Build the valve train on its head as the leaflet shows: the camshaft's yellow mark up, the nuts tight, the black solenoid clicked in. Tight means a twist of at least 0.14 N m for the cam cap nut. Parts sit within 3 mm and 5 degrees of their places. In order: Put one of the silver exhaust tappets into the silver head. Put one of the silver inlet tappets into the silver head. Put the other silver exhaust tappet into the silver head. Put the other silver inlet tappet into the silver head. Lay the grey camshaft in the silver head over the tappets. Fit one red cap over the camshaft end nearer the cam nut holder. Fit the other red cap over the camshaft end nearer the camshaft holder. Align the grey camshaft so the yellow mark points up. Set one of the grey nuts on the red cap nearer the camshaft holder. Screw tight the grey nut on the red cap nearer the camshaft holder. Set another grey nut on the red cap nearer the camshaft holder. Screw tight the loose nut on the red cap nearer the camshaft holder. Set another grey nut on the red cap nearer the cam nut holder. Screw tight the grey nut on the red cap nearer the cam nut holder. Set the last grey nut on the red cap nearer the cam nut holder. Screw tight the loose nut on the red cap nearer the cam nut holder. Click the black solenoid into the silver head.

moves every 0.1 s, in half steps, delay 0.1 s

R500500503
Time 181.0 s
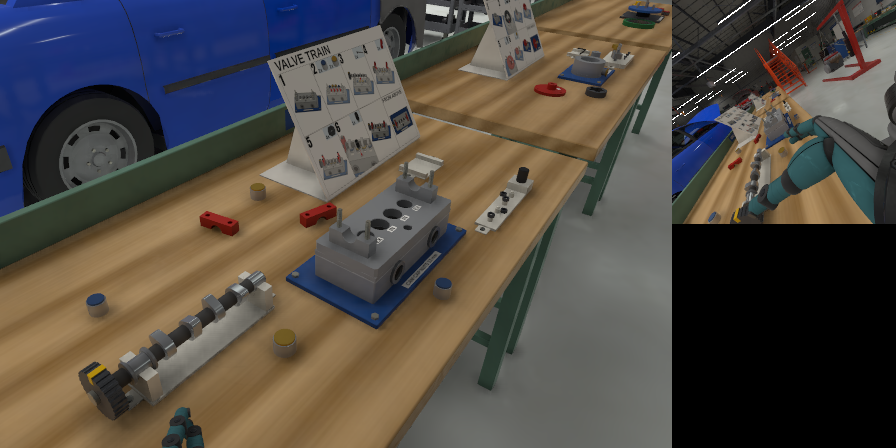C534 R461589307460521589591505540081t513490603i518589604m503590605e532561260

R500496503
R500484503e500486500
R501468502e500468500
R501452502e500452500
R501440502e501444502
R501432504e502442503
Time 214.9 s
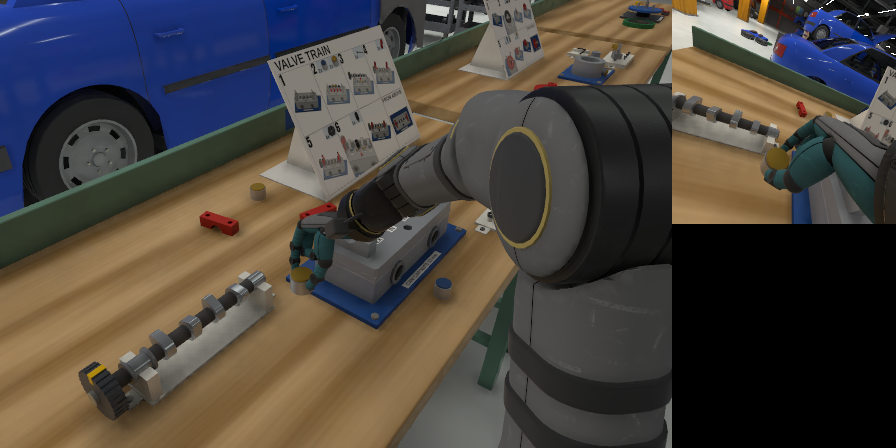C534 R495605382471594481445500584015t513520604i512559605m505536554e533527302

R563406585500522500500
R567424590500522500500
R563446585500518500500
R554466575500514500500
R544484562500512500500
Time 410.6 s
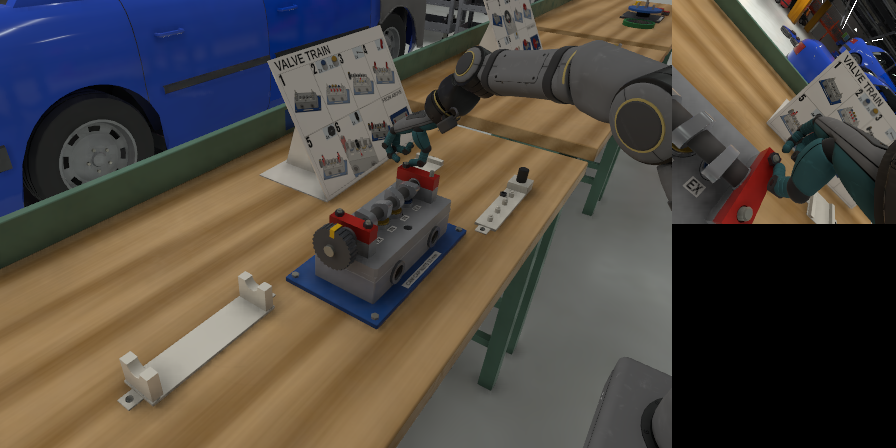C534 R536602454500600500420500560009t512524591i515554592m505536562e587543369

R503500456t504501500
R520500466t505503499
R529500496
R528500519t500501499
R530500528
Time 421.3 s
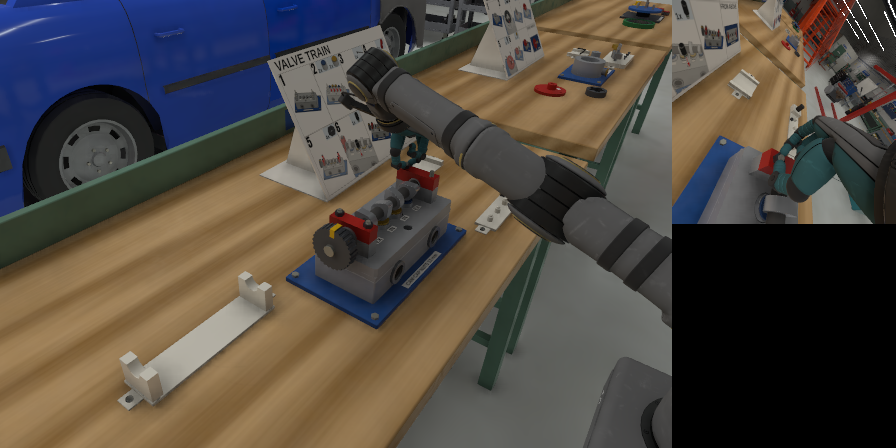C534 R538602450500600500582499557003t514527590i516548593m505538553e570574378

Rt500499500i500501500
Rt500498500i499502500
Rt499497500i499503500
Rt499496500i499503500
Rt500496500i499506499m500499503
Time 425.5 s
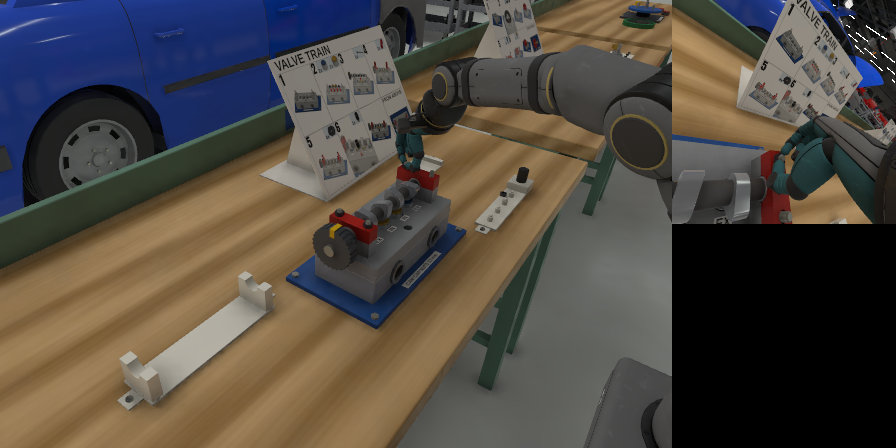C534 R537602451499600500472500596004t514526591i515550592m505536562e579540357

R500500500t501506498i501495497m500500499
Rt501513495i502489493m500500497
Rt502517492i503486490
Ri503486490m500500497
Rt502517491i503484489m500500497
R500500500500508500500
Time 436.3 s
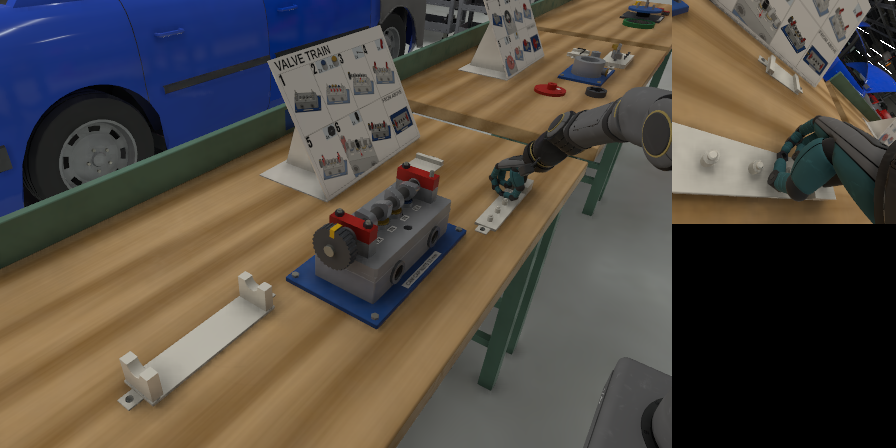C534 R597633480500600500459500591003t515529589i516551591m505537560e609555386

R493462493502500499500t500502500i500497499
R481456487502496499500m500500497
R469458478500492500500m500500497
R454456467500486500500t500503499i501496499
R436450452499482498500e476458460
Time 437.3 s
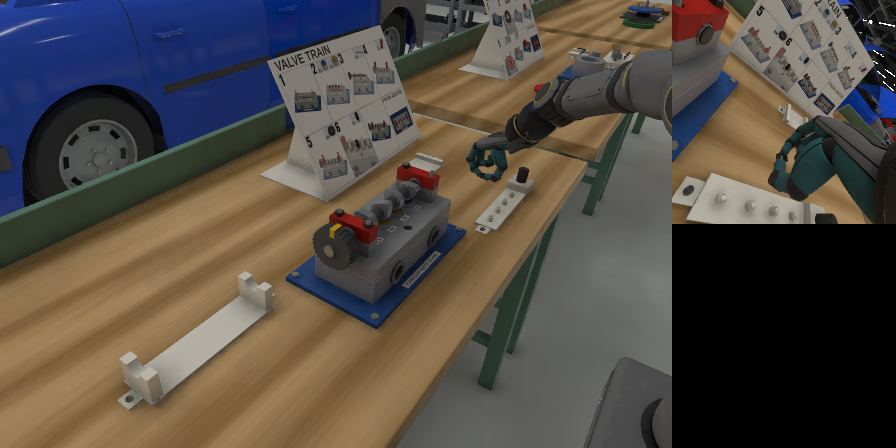C534 R577614466501600501443500582003t514529590i515550592m505538554e603541374

R402428428497474500500t501505498m500500499
R403430429499474498500i501495498
R407434431499474498500
R416442437499476498500
R431452448498478501500
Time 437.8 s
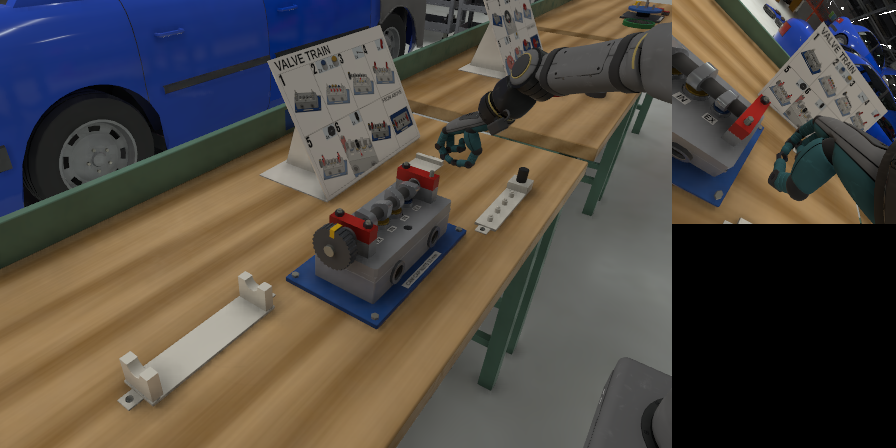C534 R558600451501600500429501570002t515529590i515550591m505538553e600534363

R446470460498480501500
R459492470498484501500
R472510481500488500500
R482520488500492500500
R492520496500494500500
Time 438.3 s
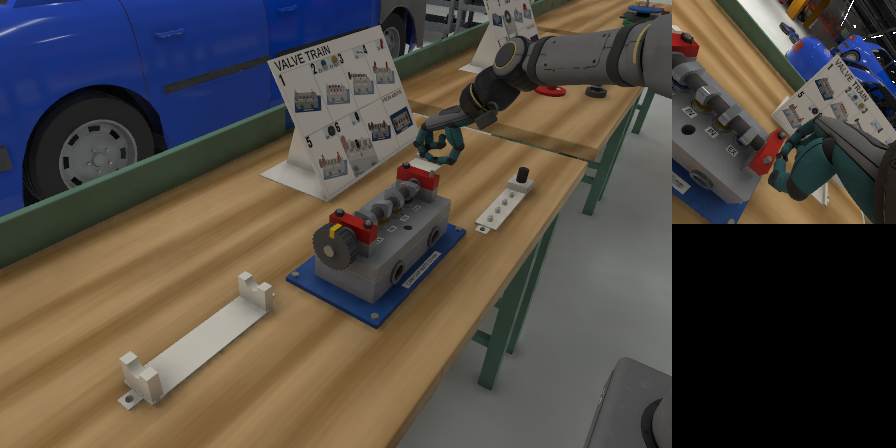C534 R548596444501600500421501561002t515529590i515550591m505538553e599532359

hold
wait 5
R500500500
hold
hold
R502502499498500501500
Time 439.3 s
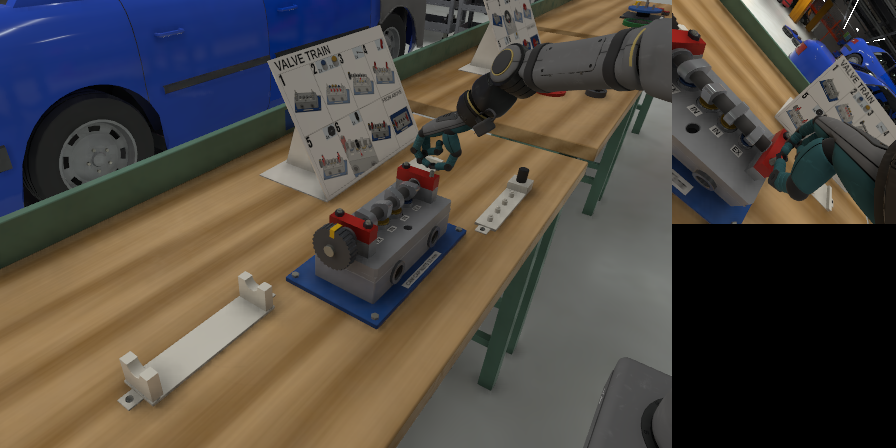C534 R547598443501600500420501559002t515529590i515550591m505538553e599532360

R502506499497500502500
R502508499
R502510499495500503500
R501508502
R501508504
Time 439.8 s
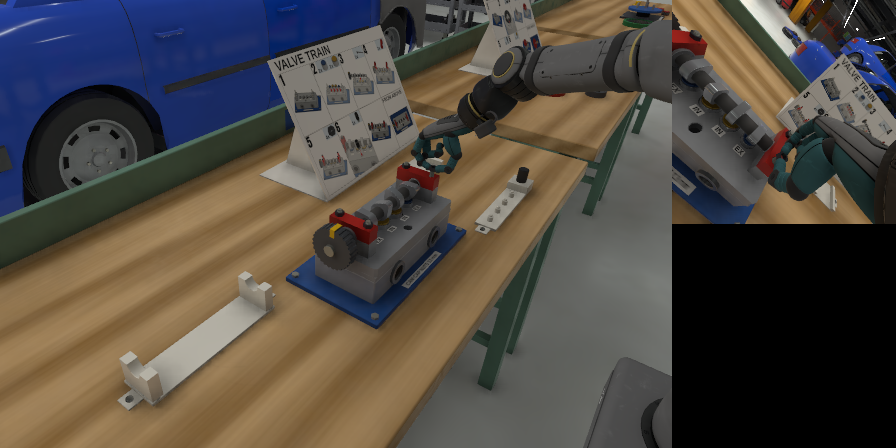C534 R548600443500600498420501559002t515529590i515550591m505538553e599533361

R499508506
R500508503
R500508500
R500510500
hold
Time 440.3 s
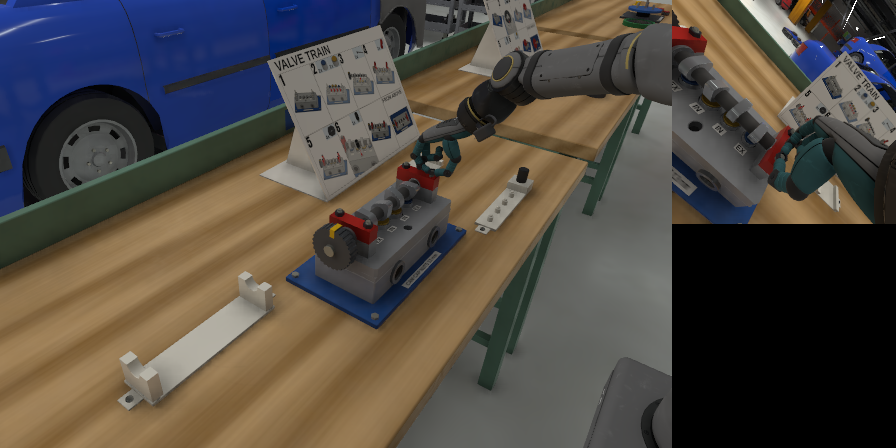C534 R548601443499600497420501559002t515529590i515550591m505538553e599533362

hold
hold
R500500500
hold
hold
hold
R500500500
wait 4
Rt500503499i500498499
Rt500499500i500499500
Ri500501500
Rt500498500i500502500
Rt500498500i500502500
Rt500498500i500502500
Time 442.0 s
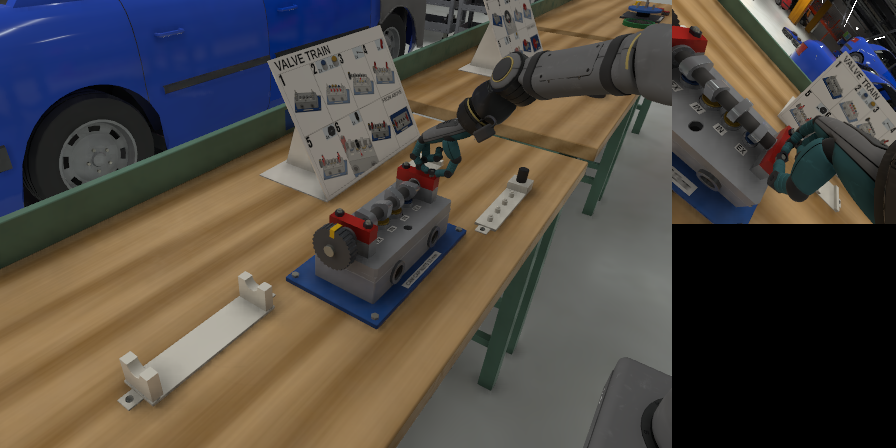C534 R548602443499600497420501559005t515527590i515552591m505538553e599533362

hold
Ri500501500m500499503
Rt500499500m500500505
R501502502i500501500m500500505
R501504502m500500505
Rm500500504
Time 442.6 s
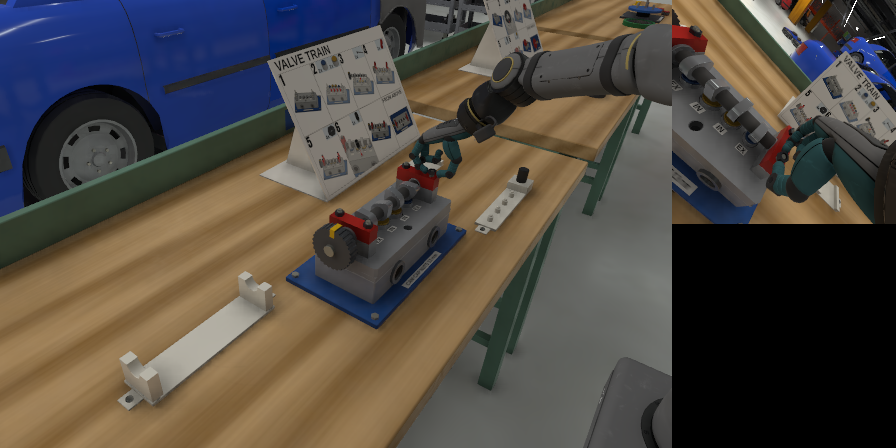C534 R548602443499600497420501559008t514525590i515554591m505537558e599533362

Rm500499504
R498500501
R498498501502500499500i499500500
R497496500506500498500
R499496488
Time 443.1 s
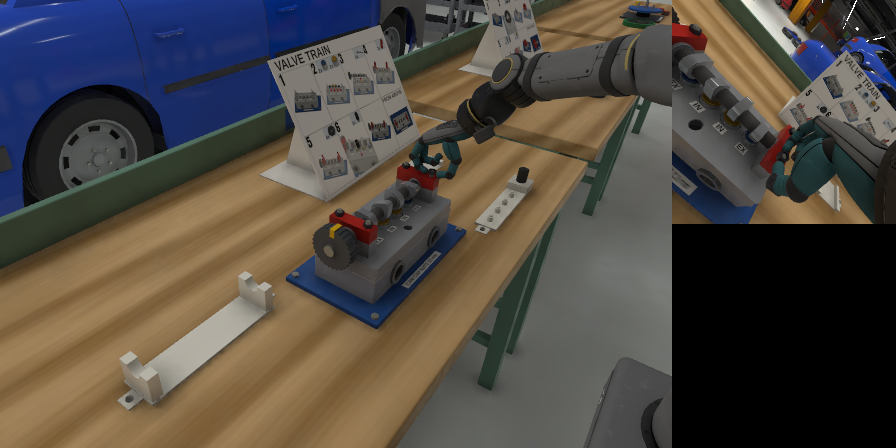C534 R548602443500600498420501559008t514525590i515554591m505536562e599533362

R501496474
R505498477
R509498499
R516500516
R523500525i500499500
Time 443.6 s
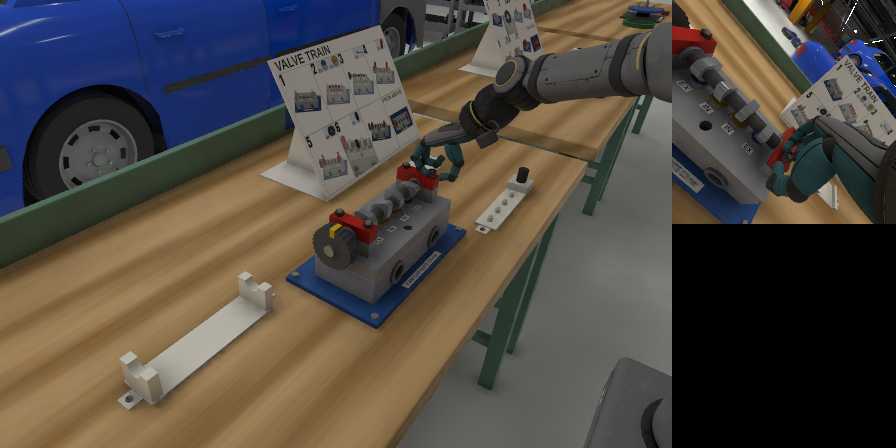C534 R548602441500600500419500559008t514525590i514555592m505536562e600531359

R515500531
R494500536
R476500522i500497499
R472500503
R476500483i500500499
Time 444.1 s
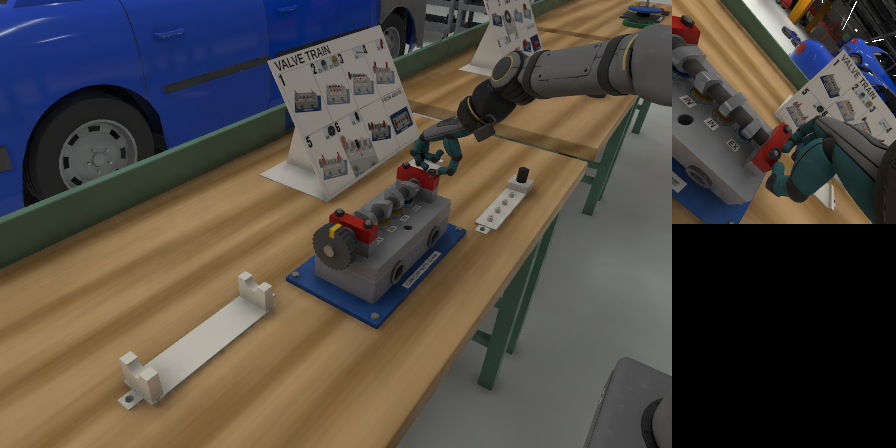C534 R548602446500600500420500559008t514525590i515554592m505536562e599534363

R475498476i500501500
R487500468
R507500458t503502500
R523500474
R527500500t501501500i500499500
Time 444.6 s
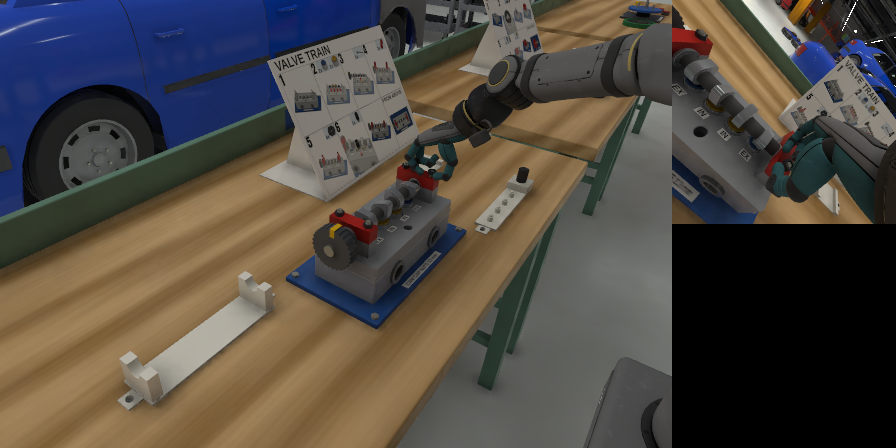C534 R546602440500600500420500559008t515525591i515555592m505536562e599532360

R525500521
R528500529
R518500536
R493500545
R471500528i500496499
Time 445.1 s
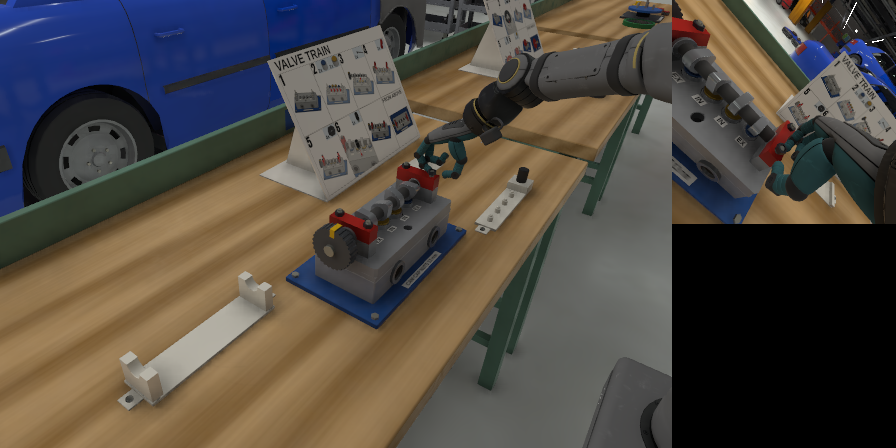C534 R550602444500600500420500559008t515525591i514556592m505536562e600532360

R468502500i500499500
R472500478
R467500472
R481500467
R507500458
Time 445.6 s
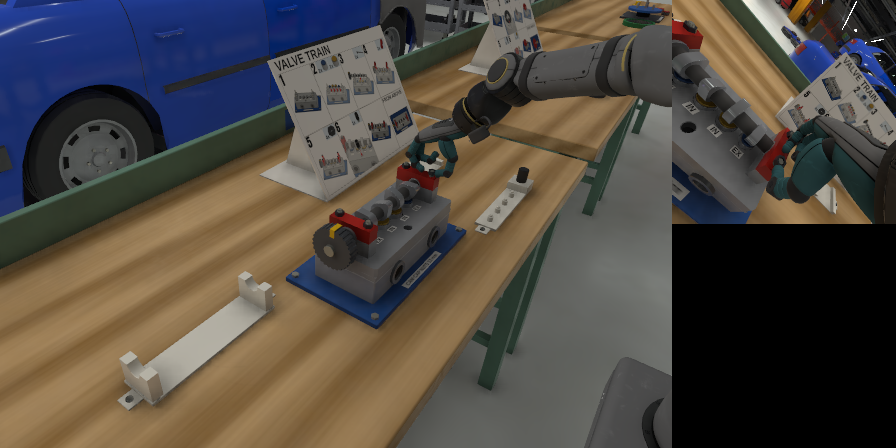C534 R546602444500600500420500560011t513522592i515554592m505536562e598534362

R527500473t502503498
R532500500t500501499
R528500522
R531500529
R520500535
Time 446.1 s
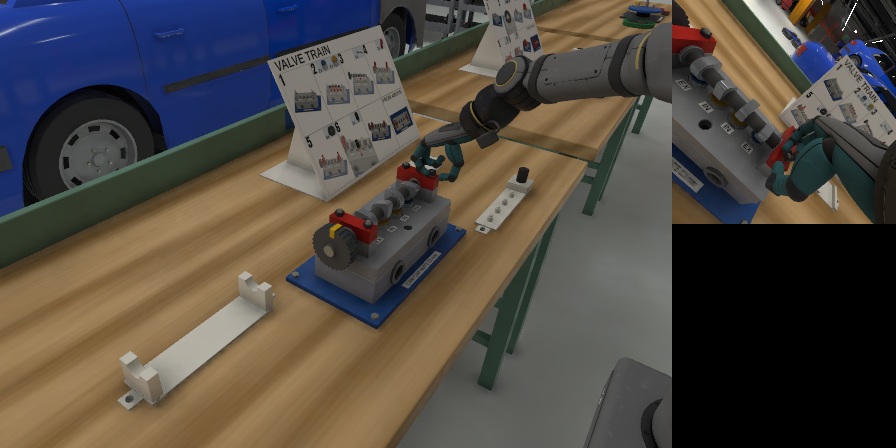C534 R548602441500600500419500559009t515525590i515556592m505536562e600532359

R491500543
R469502529i501496498
R467502502i500499499
R472500478
R469498471
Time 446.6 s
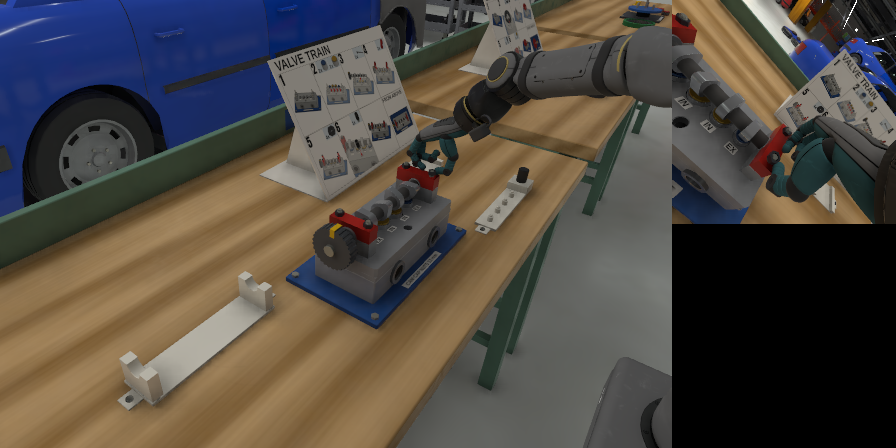C534 R547602446500600500420500560008t513524590i515554591m505536562e598535364

R480500465
R506500457t505501500
R523500471t505503499
R532500500t501501499
R530500521
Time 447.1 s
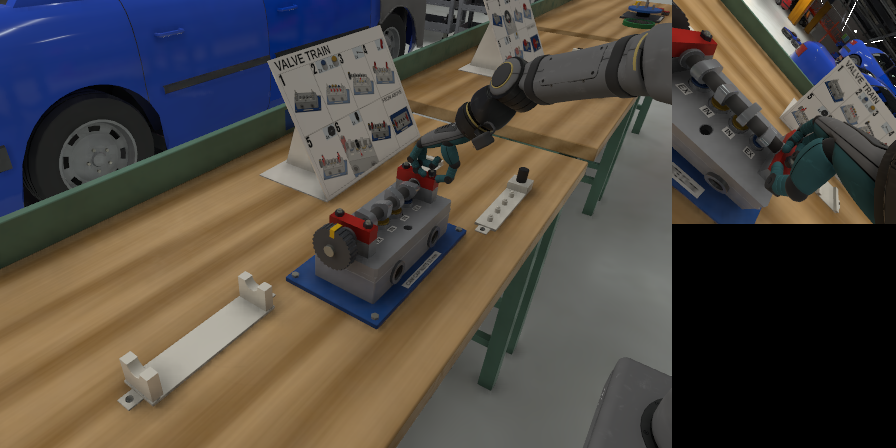C534 R547602440500600500420500559008t516524591i515554591m505536562e599532359

R530502528t499500500
R519500533i500499500
R491500543
R471500528i500496500
R467502502i500499500
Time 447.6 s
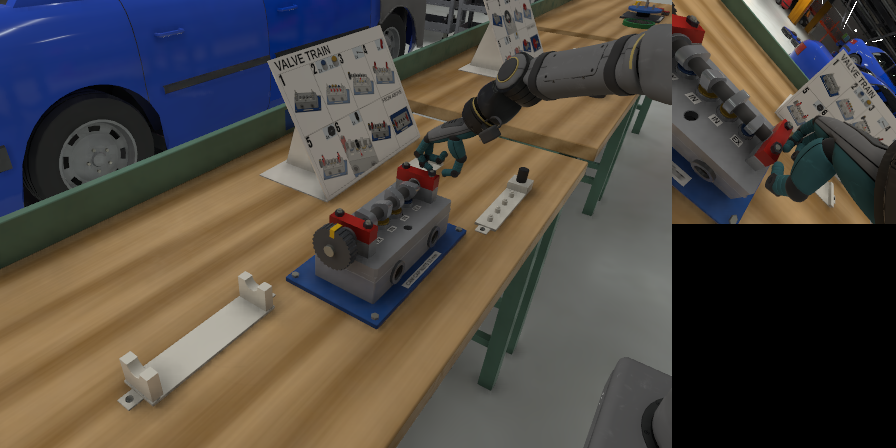C534 R549602446500600500420500559008t515524591i514555592m505536562e600533362

R473500480
R467500472
R480500465
R507500458t503503499
R526500471t503504498
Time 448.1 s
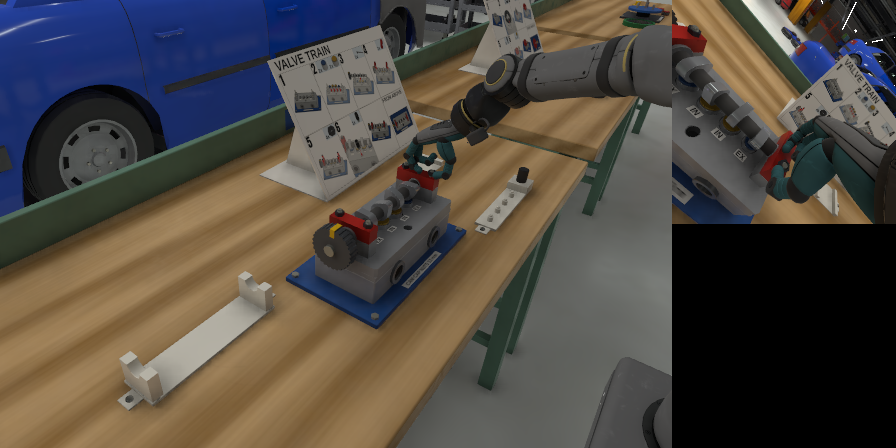C534 R545602442500600500420500559010t514523591i515554592m505536562e598533361

R532500500t501502499
R528500522t500500499
R531500529t499499500
R519500533
R491500543i500497499
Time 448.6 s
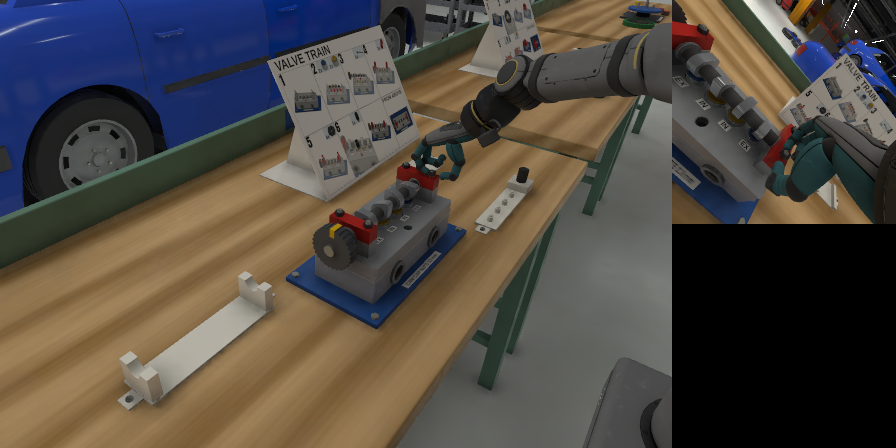C534 R550602443500600500419500559010t515525590i514558592m505536562e600532360

R469500529i500496499
R467502502i500499500
R473500480
R470498472
R478500476t503501500
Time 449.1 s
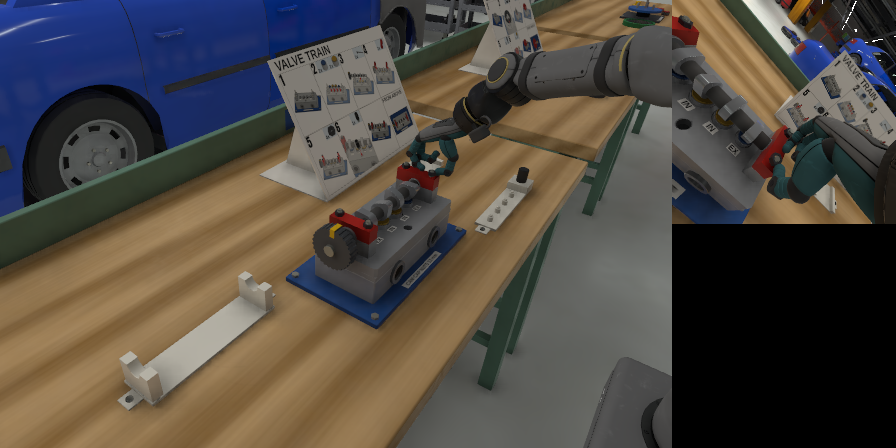C534 R546602445500600500420500560010t512523591i515554592m505536562e598534363

R502500489t504503499
R516500498
Rt502504499
R514498502
Rt500502499
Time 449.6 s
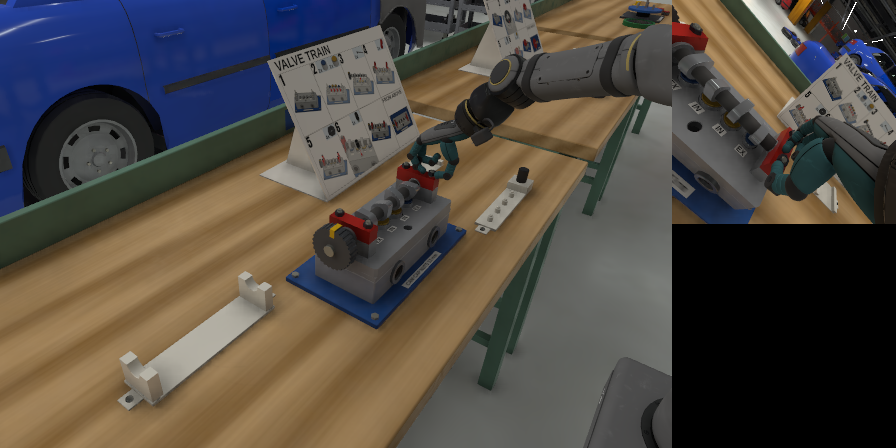C534 R547602443500600500420500559007t516525590i515554592m505536562e599533361

hold
R500500500t498499500
hold
Rt498498501
R500500497
R503500480t500499500
R507500468
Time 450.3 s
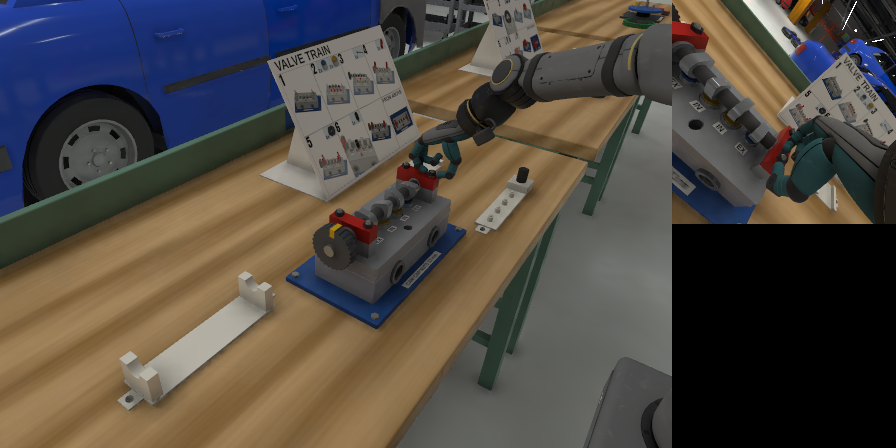C534 R547602443500600500420500560008t514525591i515554592m505536562e599533361

R508500484
R511500509
R523500525
R527500530i500497499
R505502538
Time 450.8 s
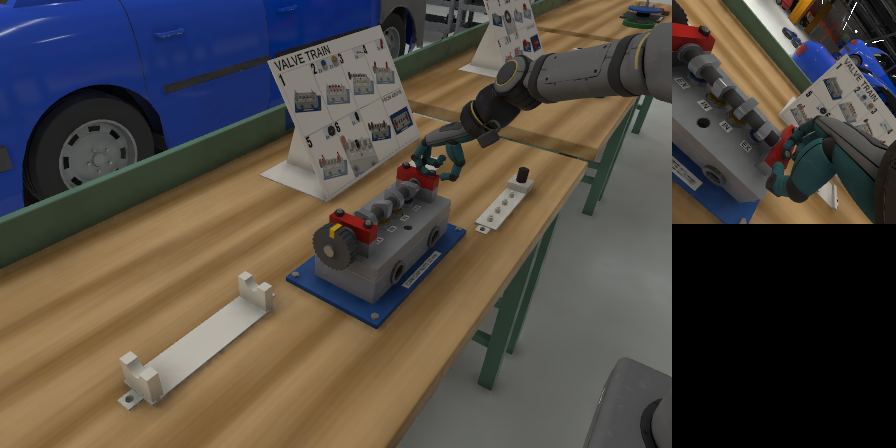C534 R549602442500600500419500559010t514524590i514558593m505536562e600532359

R479502540
R466500517
R470500489
R473498475i500501500
R472498468i500501500
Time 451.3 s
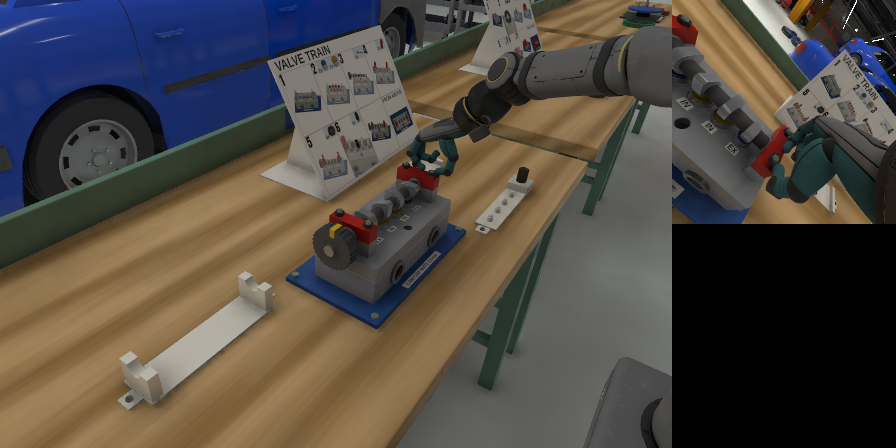C534 R547602446500600500420500560009t513523591i515554591m505536562e598534363

R493500463t503502499
R518500463t503503499
R532500487
R530498511
R529500526
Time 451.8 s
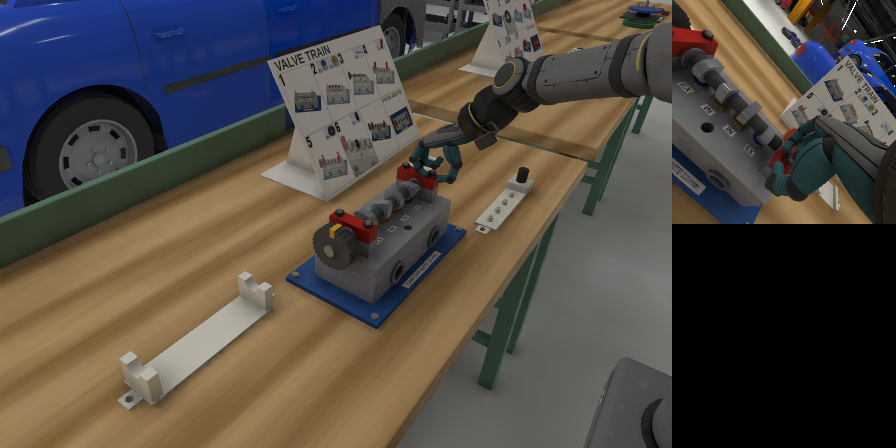C534 R548602440500600500420500559008t515525591i515555592m505536562e600531358

R528500532
R505500538
R478500538i500495499
R466500514
R470500489t499500500i500499500
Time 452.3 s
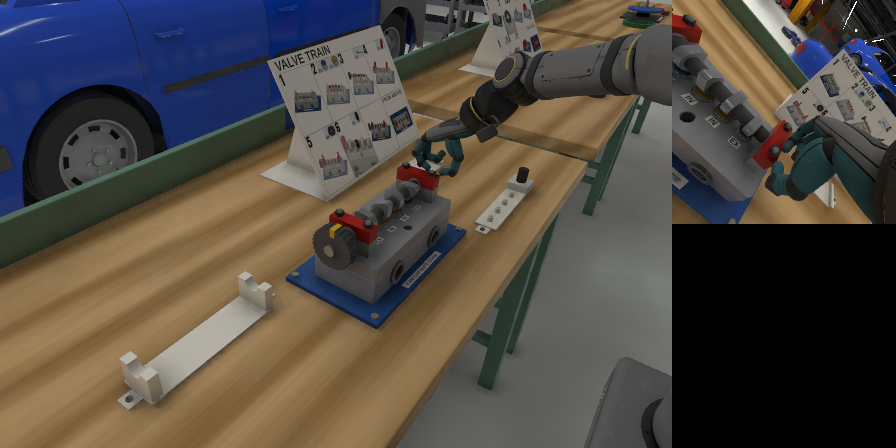C534 R548602446500600500420500559008t515525591i515554591m505536562e599534363

R473500475
R471500469i500501500
R493500463t503502499
R516500461t504503498
R531500485t503503498
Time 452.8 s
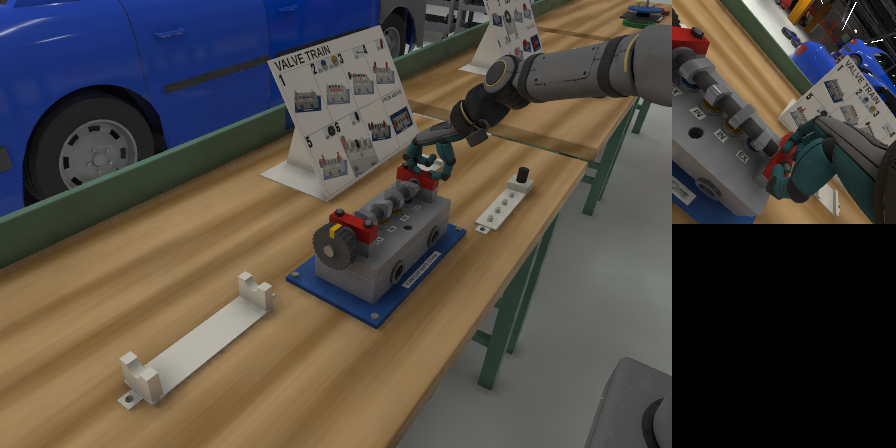C534 R545602441500600500420500559009t514523591i515554591m505536562e598533361

R530500511t501501500
R529500526t499500500
R529500533
R511500546
R484502543i499496499
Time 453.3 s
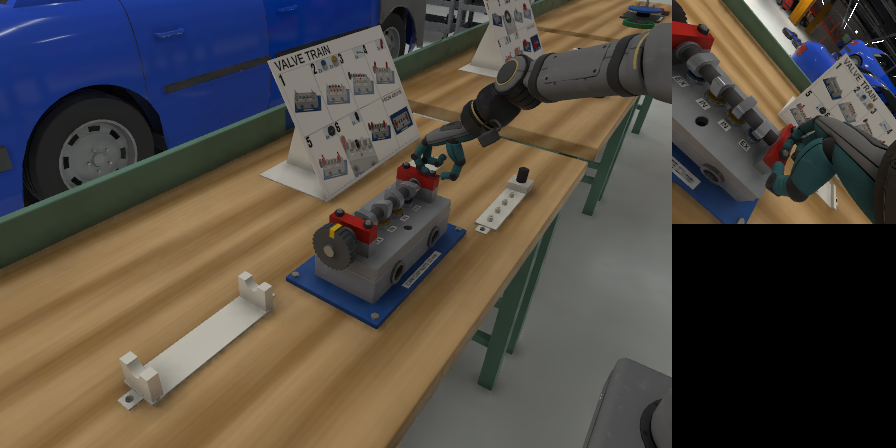C534 R550602443500600500419500559010t514525590i515558592m505536562e600532360

R467500516
R469500488i500499500
R473498475
R471500469t502500500
R493500459t505501500
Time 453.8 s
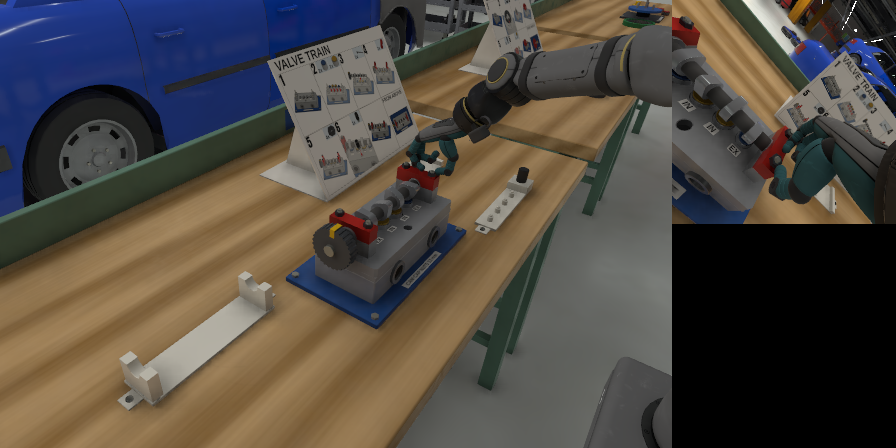C534 R546602445500600500420500560009t509523591i515554592m505536562e598534363

R516502457t507502499
R527500483t505503499
R528500512t501501500
R529500526t499500500
R529500533
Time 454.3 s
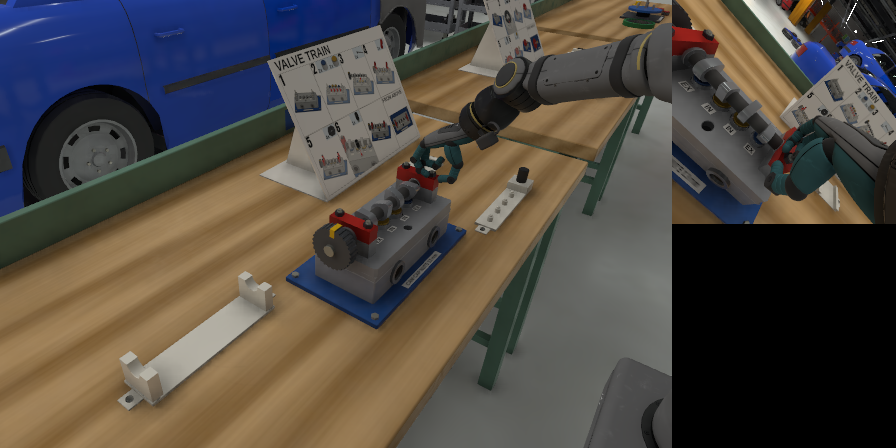C534 R548602440500600500419500559008t516525591i515554591m505536562e600531359

R513500545
R484502543
R467500516
R470500489
R473498475
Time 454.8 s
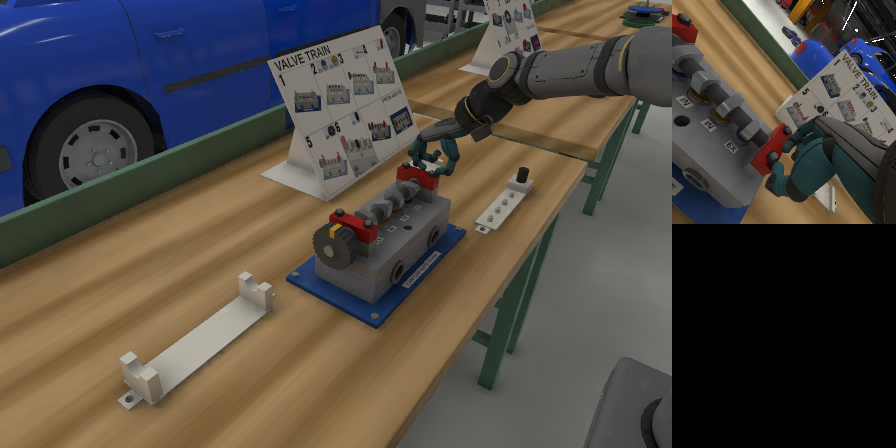C534 R547602447500600500420500560009t514524591i515554592m505536562e598534364

R471500469
R493500459t504501500
R516502457t507503499
R528500485t504503498
R528500512t501501499
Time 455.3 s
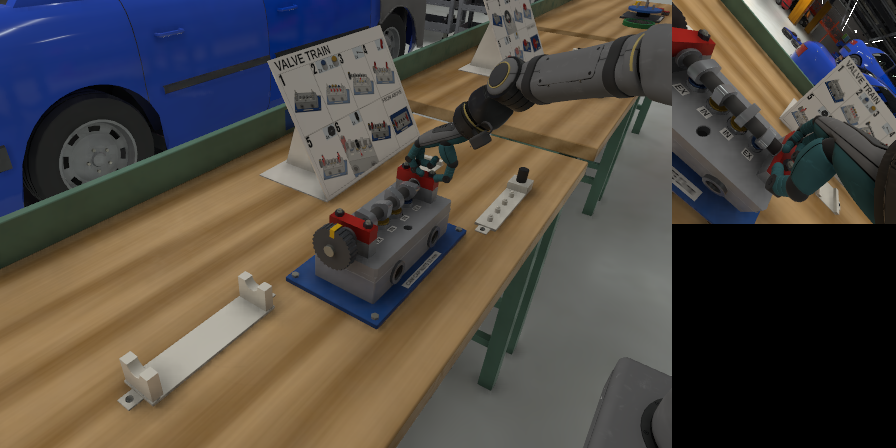C534 R546602440500600500420500559008t515524591i515554592m505536562e599532359

R529500526t499500500
R529500533
R513500545
R484502543
R467500516
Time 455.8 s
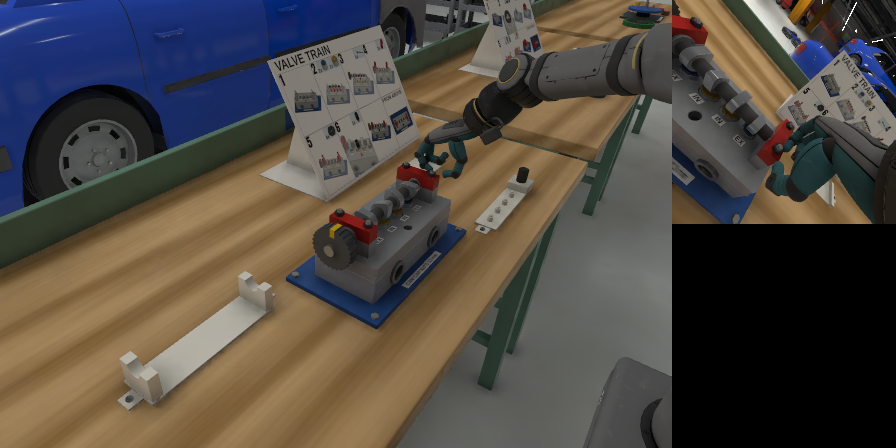C534 R550602445500600500420500559008t515525591i514555592m505536562e600533361

R469500488
R473498475
R470500472
R488500479t505500500
R510500486t508501499
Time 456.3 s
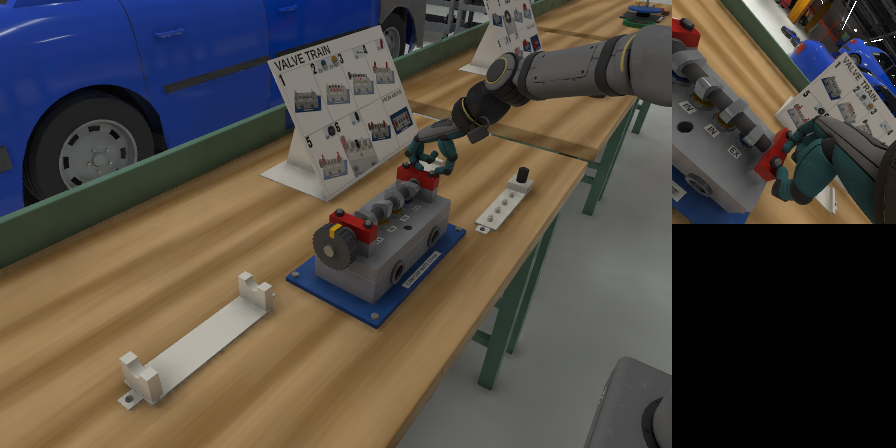C534 R546602445500600500420500560009t506524591i515554592m505536562e598534362

R515500490t512501499
Rt511501499
hold
Rt499500500
Rt497500501
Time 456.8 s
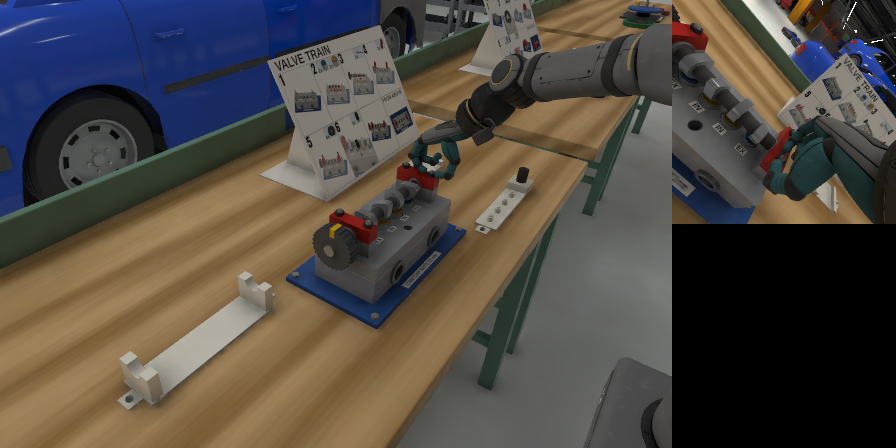C534 R547602443500600500420500559008t518525590i515554592m505536562e599533361

hold
R500500500
Rt499499500i500501500
R500500500500498500500
R500500500500494500500
R498500501500486500500
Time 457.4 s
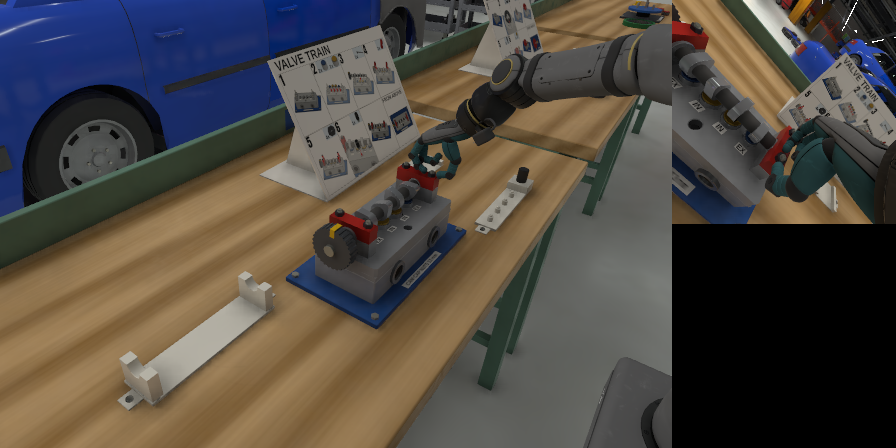C534 R547602443500600500419500559009t515524591i515555592m505536562e599533361

R498500501500476500500
R500500503500468500500
R500500503500460500500
R500500503500458500500
R498498501500460500500
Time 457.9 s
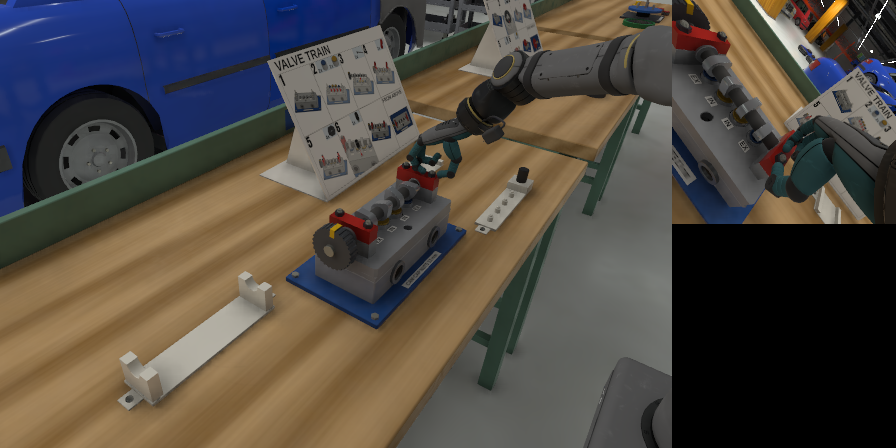C534 R547602443500600500409500542009t515524591i515555592m505536562e600534364

R500500500500466500500e496516522
R500500500500476500500
R498500501500484500500
hold
hold
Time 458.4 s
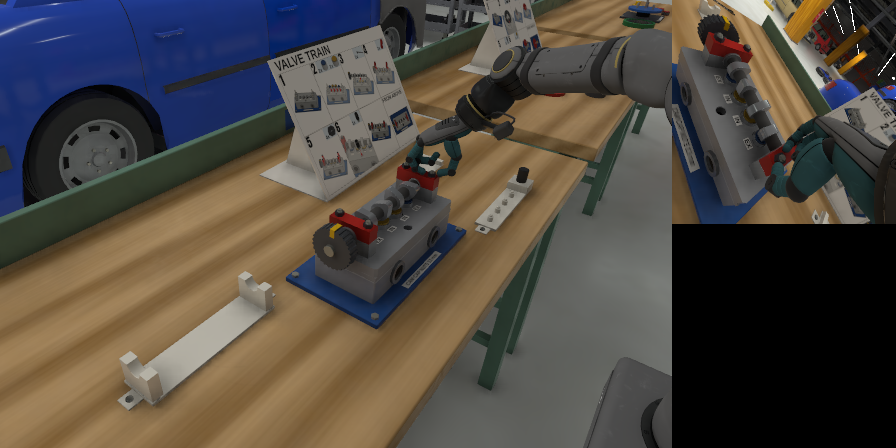C534 R547602443500600500403500524009t515524591i515555592m505536562e600537369

hold
Rt500501500i500499500
R500498500498500501500t500505500i500495500
hold
R500498500i501495500
Rt500497500i501495500
Ri501495500
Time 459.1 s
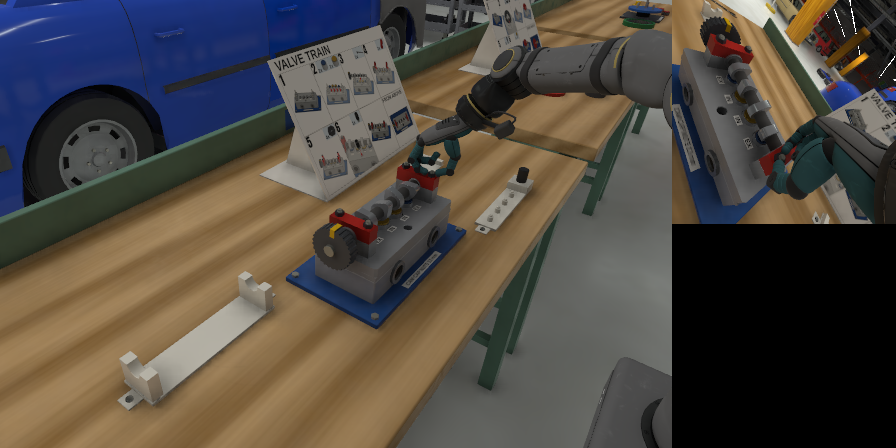C534 R547602444500600500403500523004t515527591i515551592m505536562e600538369

Rt500501498i500497498
Rt501509495i501492494m500500498
Rt502515493i503487491m500500497
Rt502515493i503486491
Rt502516492i503485490m500500497
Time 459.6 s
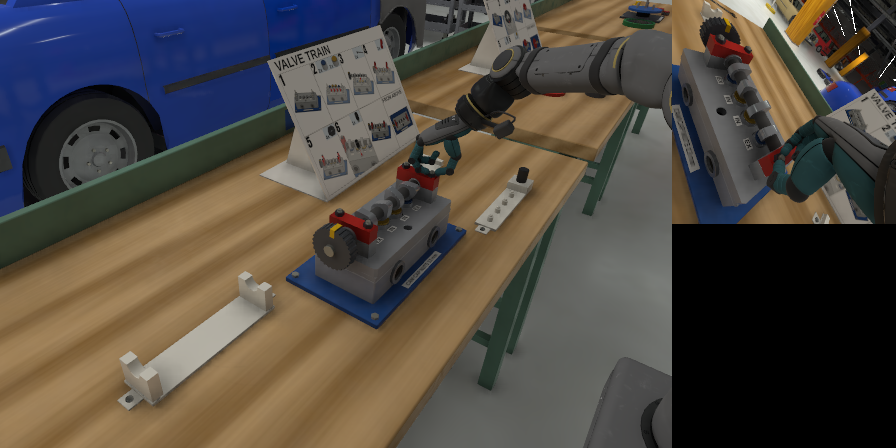C534 R547602444500600500403500523003t515527590i515548591m505536560e600538369

Rm500500497
Rt502516492i503484490
R500500500500508500500m500500497
R500500500500524500500
R502500499500538500500
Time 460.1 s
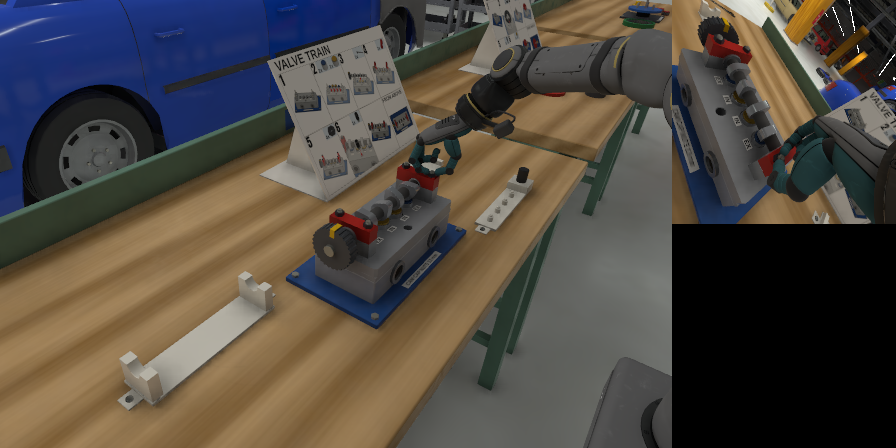C534 R547602444500600499403500525003t515527590i516548592m505536556e600538369

R502500499500548500500t502516491i503484489m500500498
R503500500500552500500
R503500500500552500500
R503500500500552500500m500501499
R503500500500552500500
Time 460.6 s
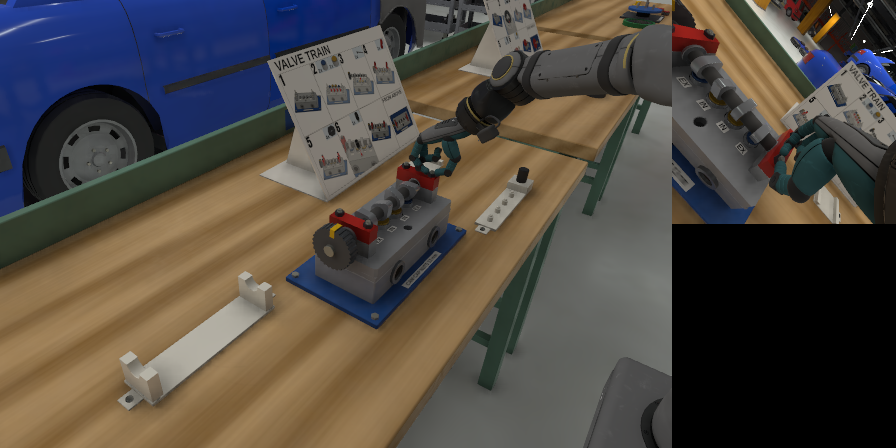C534 R547602443500600499416500555002t512527590i516548592m505536554e599534363

R503500500500554500500
R504500502500554500500
R504500502500544500500
R504500502500528500500
Rt507517491i503484489
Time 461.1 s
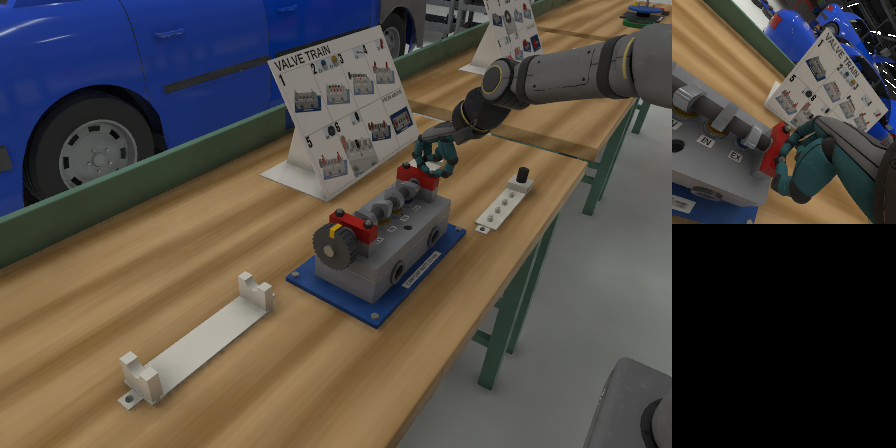C534 R547601443500600499440500580003t510527590i516548592m505537553e596532357

hold
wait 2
R501500502500500500500
Rt509517490
hold
hold
